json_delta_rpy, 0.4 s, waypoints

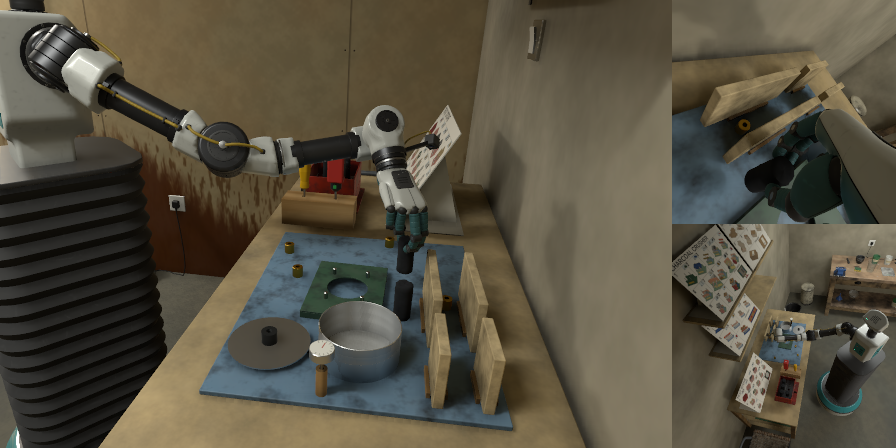R 437 -696 119, 0 0 -100, -35 -94 0, 26, tips 15 26 124, 24 67 125, 7 66 125, -10 40 58, -21 40 53. Base. Camera -200 -1223 505, 60 69 -40, 76 -65 3

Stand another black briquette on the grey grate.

{"arm": {"position": {"x": 49.9, "y": 45.2, "z": 70.4}, "rotation": {"roll": 0.0, "pitch": 0.0, "yaw": 11.3}, "grip": 0.11, "thumb": {"thumb_x": 0.0, "thumb_y": 9.0, "thumb_z": -2.0}, "index": {"index_x": -1.0, "index_y": -5.0, "index_z": -1.0}, "middle": {"middle_x": -1.0, "middle_y": -5.0, "middle_z": -2.0}, "ring": {"ring_x": -0.5, "ring_y": 0.9, "ring_z": -1.6}, "little": {"little_x": -0.2, "little_y": 1.5, "little_z": -1.8}}, "base": {"forward": 0.2, "left": 0.0, "turn_left": 0.1}}
